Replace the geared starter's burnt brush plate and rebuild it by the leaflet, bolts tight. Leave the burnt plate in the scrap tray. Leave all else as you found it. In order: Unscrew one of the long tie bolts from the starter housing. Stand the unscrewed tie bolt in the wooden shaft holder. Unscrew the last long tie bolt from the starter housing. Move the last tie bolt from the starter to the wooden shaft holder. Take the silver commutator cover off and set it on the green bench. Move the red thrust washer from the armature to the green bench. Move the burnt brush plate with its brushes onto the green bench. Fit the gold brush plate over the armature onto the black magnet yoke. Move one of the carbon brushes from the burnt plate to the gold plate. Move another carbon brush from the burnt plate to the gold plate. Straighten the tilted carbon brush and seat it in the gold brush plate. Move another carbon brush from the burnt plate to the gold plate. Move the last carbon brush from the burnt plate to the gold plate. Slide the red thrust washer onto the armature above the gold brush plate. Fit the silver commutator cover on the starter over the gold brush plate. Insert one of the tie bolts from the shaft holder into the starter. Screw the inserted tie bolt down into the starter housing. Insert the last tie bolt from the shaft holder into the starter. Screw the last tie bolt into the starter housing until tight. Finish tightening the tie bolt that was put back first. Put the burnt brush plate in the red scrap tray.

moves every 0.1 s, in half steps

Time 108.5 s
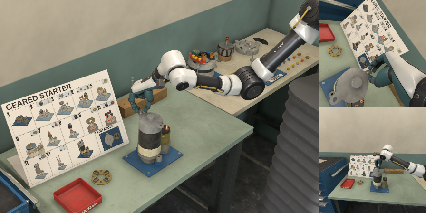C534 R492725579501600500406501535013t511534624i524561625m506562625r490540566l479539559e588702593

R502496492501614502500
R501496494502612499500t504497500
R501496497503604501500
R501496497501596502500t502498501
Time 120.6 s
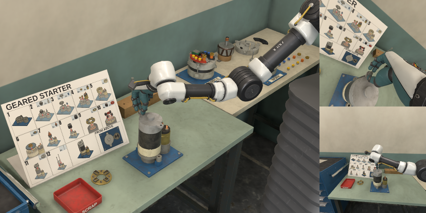C534 R491725578499600499456500590015t515532625i524562626m506562626r490541566l479539559e580692577

R503494498501586497500
R503494498500564500500
R504496499500534500500
hold
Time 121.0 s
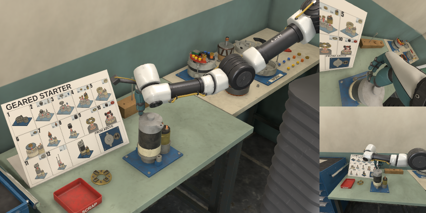C534 R491725578500600500499500600015t515532625i524562625m506562626r490541566l479539559e571678571

hold
hold
R504494499t500506500i500495500m500494500
R504494499502498499500
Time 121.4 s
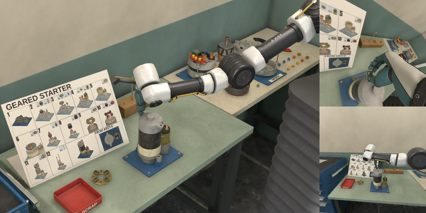C534 R491725578500600500500500600013t515533625i524561626m506561626r490541566l479539559e571677571

R503494498503496501500t500506500i500494500m500494500
R503496498501494502500t500501499i500494499m500494499
R504496499500488500500i500495500m500493499
R504496499500480500500t501508498i499497499m500496498
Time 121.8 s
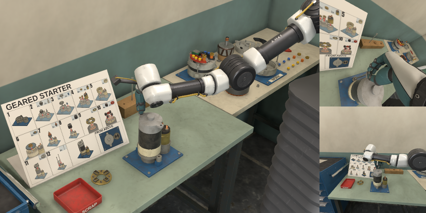C534 R492724578500600500495500600005t515536625i525555626m506555626r490541566l479539559e572679571

R503496498500470500500t501516495i498495497m499495496r500500497l500500498
R505496497500460500500t502521493i498493496m499493495l501500497
R504496499500438500500m499491495
R503496501498416501500t501511496i498493498m500494497r500500497l501501497
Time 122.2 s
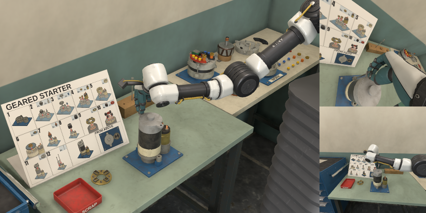C534 R492724578500600500467500594001t516540624i525556625m505555625r490541563l479539557e577689575

R504496502498400501500t500511496
R504496502500392500500t500513495i498492497m500493497r500500497l500500498
R504496502500388500500t500512496m500494498r500500497l500500498
R504496502500386500500t500514495m500494497l500500498
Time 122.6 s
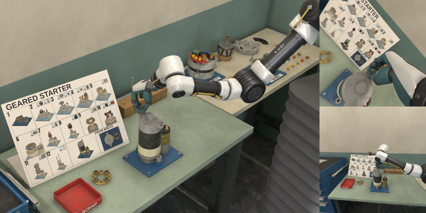C534 R492724578500600500412500547001t516539624i524556625m505554625r491540560l479539554e587701589

R504496502500388500500t500516494i498491496r500501497l500501498
R501496502500386500500m500493496l500501498
R501496502500386500500i497490496m500495497
R501496502498388501500m500495498r499501499l500501499
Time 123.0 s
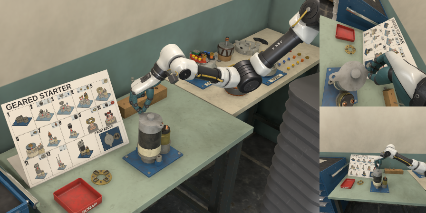C534 R492724579500600501405501470000t515540624i525556625m506553624r491541557l479540552e587701608

R501496502497390499500
R500496500499392498500
R500496500499398498500r500501499l500501499
R500496500499400498500
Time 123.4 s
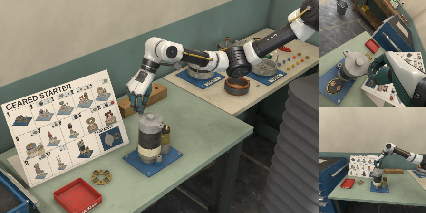C534 R492724579500600501451501413000t515540624i524556625m506553624r490542557l478541551e578691616

R500496500500408500500
R502496499500420500500
R503496498500442500500
R504496499500472500500
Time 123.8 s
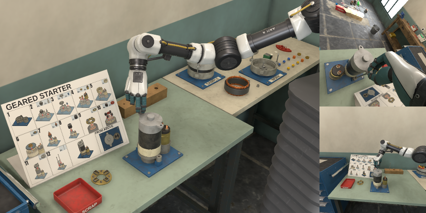C534 R491724579500600500504500400000t515540624i524556625m506553624r490543556l478542550e566678606

R504496499
hold
Rt500510496i498492497m501499499
hold
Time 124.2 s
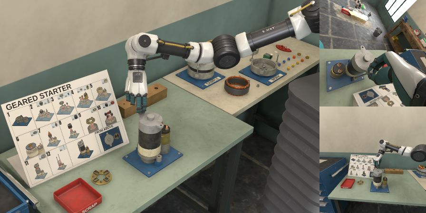C534 R491724579500600500507500400000t515540624i524556625m506553624r490543556l478542550e565677605

hold
Rt500506498i499495499m500499500
R506496498500504500500t500501500i500499500
R506496498500512500500t500498500i500502500m499502500
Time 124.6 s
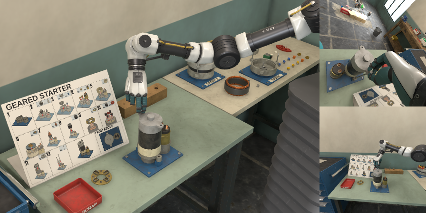C534 R491724579500600500505500400002t515538624i524557626m506553625r490543556l478542550e566678605

R505496497500520500500t500497500i500504500m500504500
R505496497500530500500t500495500i500506500m500507500r500499502l500499501
R504496499500542500500t500494500i499506500m501508501r500499504l500499503
R504496499501566502500i499502500l501498506
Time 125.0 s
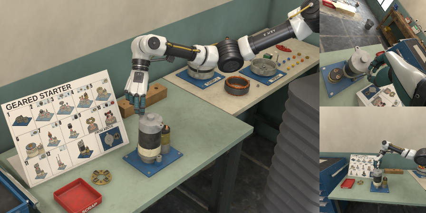C534 R491724579501600501481501402015t515532624i524563626m506561625r490542558l478541552e570684610

R504496499501586502500t500498500m500502501r500499506l500499504
R506496498498598501500
R504496499498602501500i500499500r500500503l500500502
R503498498498608501500r500500502
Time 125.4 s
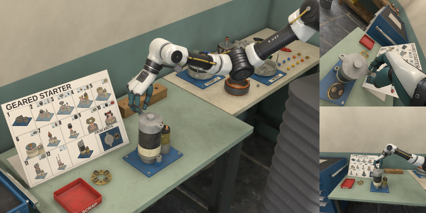C534 R492724579500600500423500436016t515531624i523562626m506562626r490541563l478540556e582695616

R502496496500610500500r500500502
R502496496500612500500l500500502
R502496496500614500500
R502498496502616499500r500499501
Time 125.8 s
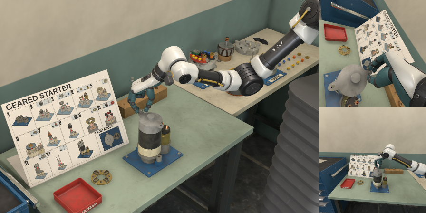C534 R492724579500600499400500509016t515531624i523562626m506562626r490541565l478540559e588703602

R502498496502616499500l501500501
R502498496502614499500l501499501
R503498498502614499500
R502496499502610499500
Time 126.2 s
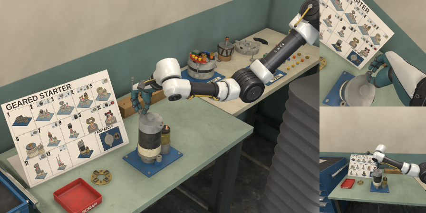C534 R492725578499600499437500578016t515531624i523562626m506562626r490540566l479539560e584698583

R501496497502606499500
R503494498502594499500
R503494498502582499500
R504494499502560499500
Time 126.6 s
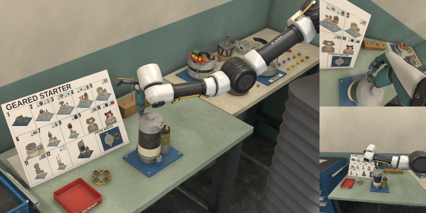C534 R491725578500600500495500600016t515531624i523562626m506562626r490540566l479539560e573682572

R504494499500532500500
hold
hold
hold
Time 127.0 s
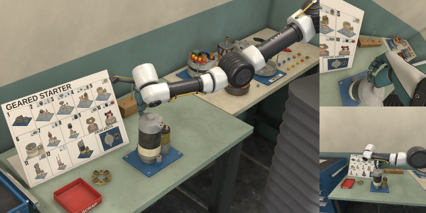C534 R492724578500600500503500600016t515531624i523562626m506562626r490540566l479539560e570676571

hold
R502496499500498500500t500505500i500494500m500494500
R503496498499496498500
R503496498499496498500t500505500i500494500m500494500
R504496499500494500500t500505500i500494500m500494500
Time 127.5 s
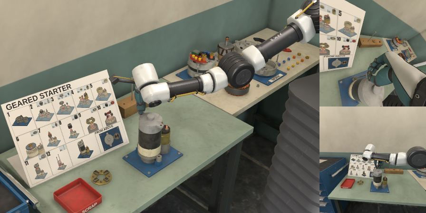C534 R491724578501600500501500600006t515536624i524557626m506557626r490540566l479539560e570676571

R503496498501488502500i500499499m500494499
R505498497500480500500t500503499i499497499m500498499
R505498497500470500500t501510496i499495497m500495496r500501498l500500498
R503496498500460500500t501515494i498490496m500493495r500500497
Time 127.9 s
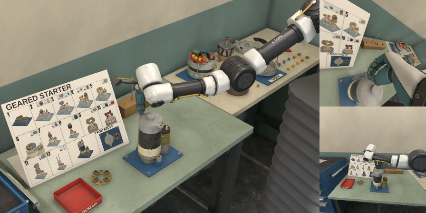C534 R492725578501600500488500599003t515538624i524556626m506555626r490540566l479539559e573681572

R504496499498438501500t501516494m499492495l501500497
R504494499498416501500t501511496i498492497m499492496r500500497l501501497
R506494501498400501500t501509497i498493498m499493497r500500497
R504494502501392502500t501511496i498492497m500493496r500500497l500500498
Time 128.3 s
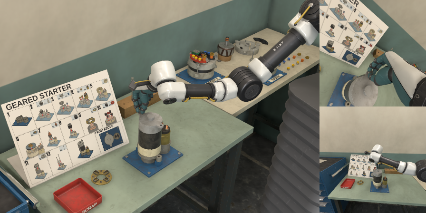C534 R492725578501600499438501579001t515539624i524555625m505555625r490540562l479540556e583696580

R504494502501388502500t501512496i498491497m500492496r500500497l500500498
R504496502501384502500t501515495i498490497m500492496l500500498
R504494502500384500500r500501497l500501498
R504494502500386500500l500501498
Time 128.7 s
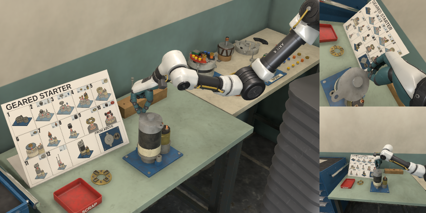C534 R492725578500600500401500511000t515539624i525555626m506555626r491540559l479540553e589703598

R501496502498386501500i497490496
R501496502497386499500m500491495r499501499l500501499
R501496502499388498500
R501496502499392498500
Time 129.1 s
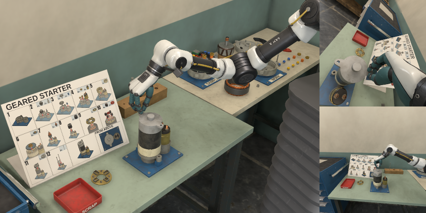C534 R492725579500600501422500437000t515539624i525554626m506555626r490541557l478541552e584697615

R500496500499396498500r500501499l500501499
R500496500499400498500
R500496500500406500500
R500496500498418501500
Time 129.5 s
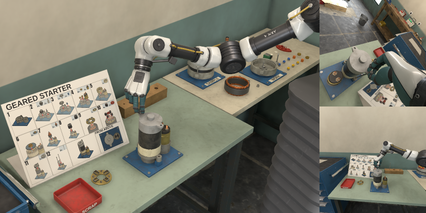C534 R491725579501600500481501402000t515539624i525554626m506554625r490542556l478542551e571685611

R503494501498442501500
R504494499500470500500
hold
Rt501509496i497493497m500494497r500501499
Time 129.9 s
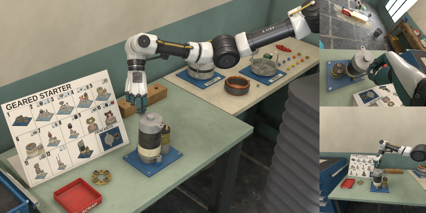C534 R491725579501600500508500400000t515539624i525554626m506554625r490542556l478542551e565677605

hold
hold
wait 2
R506492501
hold
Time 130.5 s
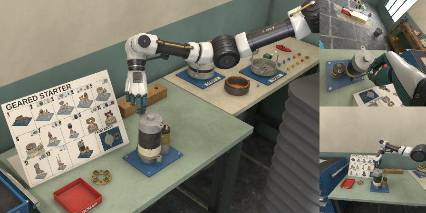C534 R491725579500600500508500400001t515539623i524555626m506554626r490543555l478542551e565677605

Rt502511497i498492497
Rt502512496i498491496m500493496
Rt502514495i497490496m500492496
Rt502512496i498492497m500493497
R506492498t500504499i499497499m500497499
R506492498500504500500t500499500i500501500m500501500
R508494497500512500500t500497500i500503500m500503500
R506494498500520500500t500495500i500505500m500505500
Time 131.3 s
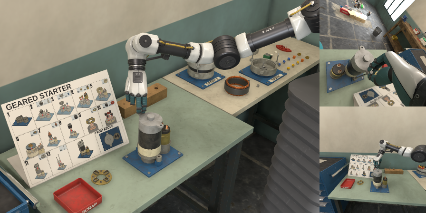C534 R491724579500600500504500400004t515537624i525557626m506556626r490543555l478542551e566679606

R505494497500528500500t500493500i500507500m500507499r500499502l500499501
R503496498500540500500t500495500i499505500m500507499r500498506l501497503
R504498499500562500500t500498500i499502499m500503499r500498505l501498506
R504498499500582500500i499500500r500499507l500499504
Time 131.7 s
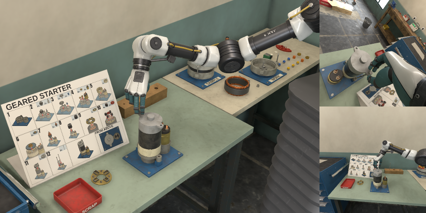C534 R491724579501600500475501403017t515531624i524562625m506563625r490541560l479540554e573686612

R506496498500596500500l500500502
R504496499500602500500m500499500r500500504l500500502
R505496497498606501500
R502498496500608500500r500500502
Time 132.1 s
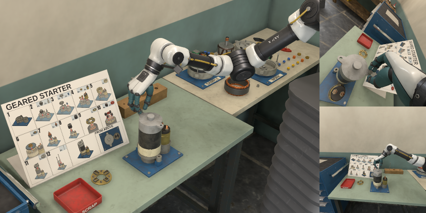C534 R492724579501600500419500442016t515532624i524562626m506562625r490541565l478540557e584697615

R502498496500610500500l500500502
R502498496502610499500
R502496496502612499500
R502496496502610499500
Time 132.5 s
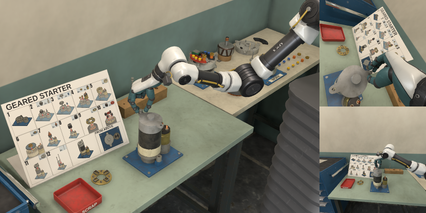C534 R492724578500600499401500514016t515532624i523562626m506562625r490541566l478540559e588703598

R503498498502612499500l501499501
R503498498503612498500
R502496496503610498500
R502496496503608498500
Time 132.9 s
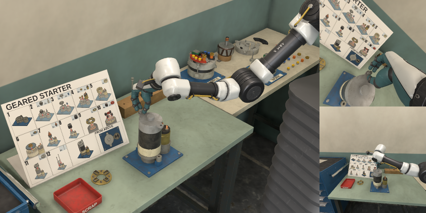C534 R492724578500600499440501580016t515532624i523562626m506562625r490541566l479539560e582696581

R503496498502598499500
R502494499502586499500
R503494498500560500500
R504494499500530500500
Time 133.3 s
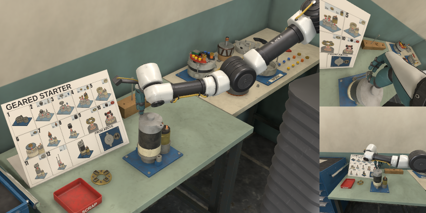C534 R491724578500600500494500600016t515532624i523562626m506562625r490541566l479539560e572679572

hold
hold
hold
hold
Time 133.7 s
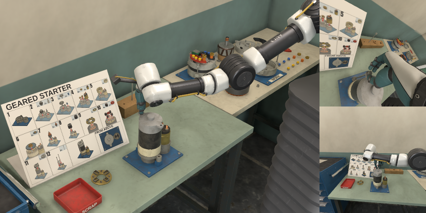C534 R492724578500600500498500600016t515532624i523562626m506562625r490541566l479539560e571678571

hold
R502498499
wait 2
Ri500498500
R503496498t500503501i500494500m500496501
R503496498500498500500
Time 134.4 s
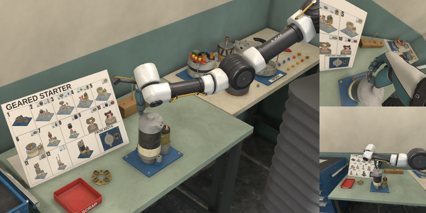C534 R491724578500600500498500600014t515532624i524560626m506561625r490541566l479539560e571678571

Rt500504500i500494499m500495500
R504498499500494500500t500506499i500498499m500494499
R503496498501488502500t500506500m500494500
R503496498501480502500m500499500
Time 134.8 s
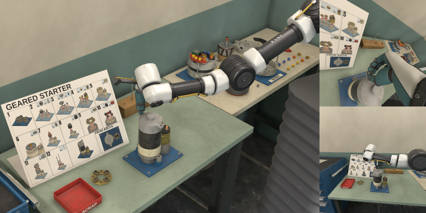C534 R491724578500600500493500600005t515537625i524557625m506556626r490541566l479539560e572680572

R503496498500472500500t500503498i499497499m500498498r500500499
R503498498500460500500t501509496i499493498m499495496r500500497l500500498
R504498499500436500500t501512494i498491497m499492495l501500497
R504496499498412501500r500500497
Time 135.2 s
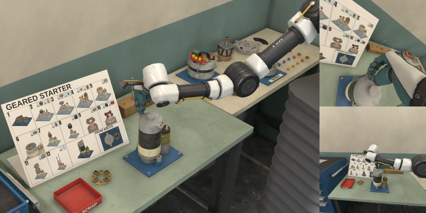C534 R492725578500600500464500593002t516539624i524556625m506556625r490540564l479539558e578689575

R506494501498396501500t500508497i499494498m500493497r500500497l501500497
R506494501500390500500r500500497
R504494502501388502500t500510497i499494498r500500497l500500497
R504494502501388502500t500512496i498493497m500492496r500500497
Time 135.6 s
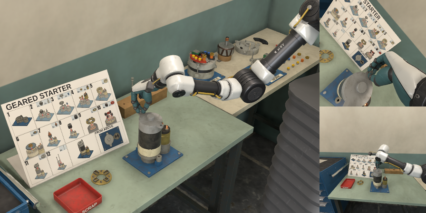C534 R492725578500600500410500544002t515539623i524555625m506555625r490540561l479539555e587702589

R504494502500388500500t501514495i498493497l500500498
R502496503500388500500r500501497l500501498
R501496502498388501500i498492497
R501494502498388501500
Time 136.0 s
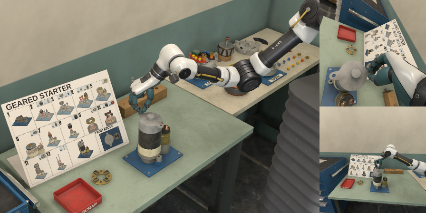C534 R492725578500600501406500467001t516539623i524555625m506555625r491541558l479540552e587701609

R501496502499392498500m500492496r499501499l500501499
R501496502499396498500
R500496500499398498500
R500496500500400500500t500514495r500501499l500501499
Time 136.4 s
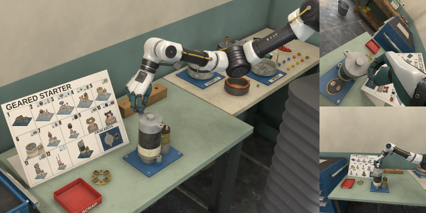C534 R492725579500600500452500412001t516539624i524555625m506555625r490542557l478541552e577691616

R500494500500408500500
R500494500500424500500
R502494499500446500500
hold
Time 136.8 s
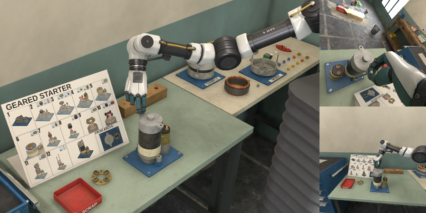C534 R491725579500600500504500400001t516539624i524555625m507555625r490542556l478542551e566678605

hold
R503494501501500502500
Rt499511496i498494498m499493497r500501500
R504494499500500500500t499508497i498495498m499494497
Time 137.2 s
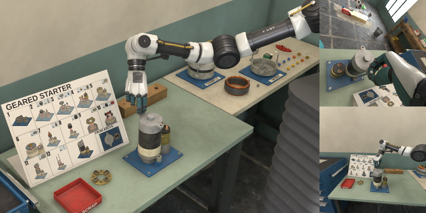C534 R491724579500600500508500400002t515539624i524555625m506555625r490543556l478542551e565677604

Rt499510497i498494498m499493497
Rt500512495i498493497m500493496
Rt500509497i499495498m500494497
Rt500511496i499494498
Rt500505498i499497499m500497498
R503494498500504500500t499500500i499500500m499500500
R503496498500510500500t500498500i500502500m500502500
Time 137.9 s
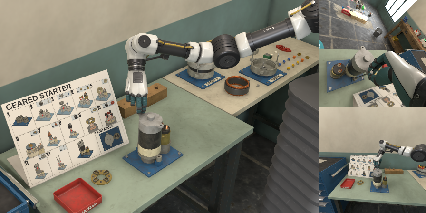C534 R491724579500600500507500400003t515538624i524556625m506555625r490543556l478542551e565677605

R503496498500516500500t500496500i500504500m500505500
R503496498501526502500t500496500i500504500
R503496498500534500500
R504496499500552500500t500499500m500502500
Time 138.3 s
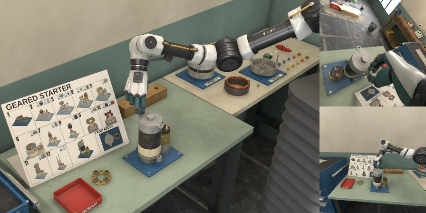C534 R491724578500600500490500400012t515534624i524560625m506560625r490543556l478542551e569682609

R506496501500578500500t500499500i500501500m500502500r500500503l500499501
R507498500500594500500i500501500r500497506l501498505
R506498498498602501500r500498504l500498504
R504496495498604501500r500497504l500499503
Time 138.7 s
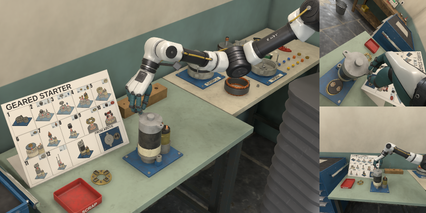C534 R492724579500600500435500424014t515533624i524561625m506562625r490541561l479540554e581694616

R504496495500608500500t500499501r500498503l500499505
R502496496500610500500
R502498496500610500500r500500502
R503498498502610499500
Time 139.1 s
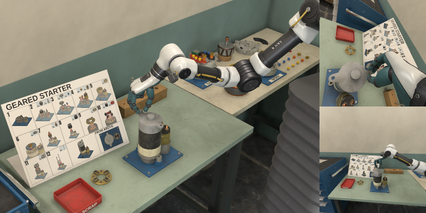C534 R492724578500600499401500489015t515532625i524561625m506562625r490539564l478539559e588703604

R502498499502610499500r500501501
R502498496502610499500r500501501
R502498496502610499500r500501501
R502496496502610496500r500500501
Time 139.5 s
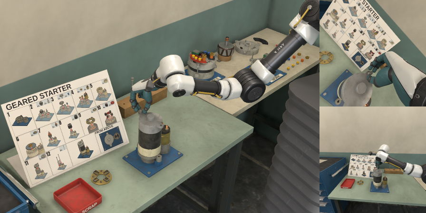C534 R492724578499600499421500562015t515532625i524561625m506562625r490540565l478539559e586700585

R503496498502608496500
R503494498502604499500
R503494498502592499500
R503494498502570499500
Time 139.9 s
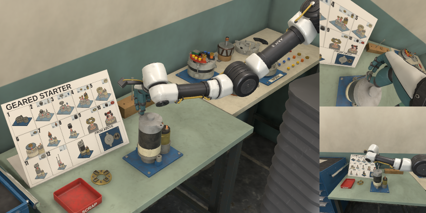C534 R491724578500600500481500598015t515532625i524561625m506562625r490540566l478539559e574684573

R504496499500536500500
hold
hold
R503494501500500500500
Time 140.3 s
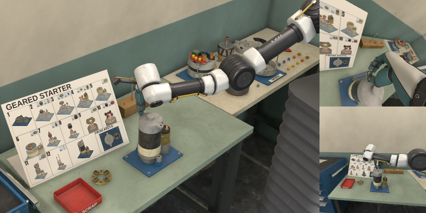C534 R492724578500600500497500600015t515532625i524561625m506562625r490540566l478539559e571679571

hold
hold
R502496496t500505500i500497500m500497500
R502496496500498500500t500506500i500495500m500495500
